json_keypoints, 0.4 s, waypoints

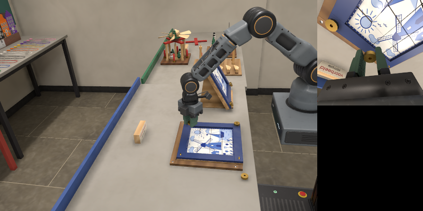R 543 130 102, 1 0 -100, -83 56 -1, 25. Base. Camera 406 1129 775, 23 -84 -50, -97 -21 -9
{"arm": {"points": [541.6, 130.2, 221.7, 561.2, 117.1, 101.9, 523.8, 142.5, 101.5]}, "base": [0.0, 0.0, 0.000]}

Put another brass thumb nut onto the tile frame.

{"arm": {"points": [554.6, 184.4, 218.6, 565.6, 185.4, 98.6, 546.0, 181.5, 98.5]}, "base": [0.1, 0.0, 0.001]}
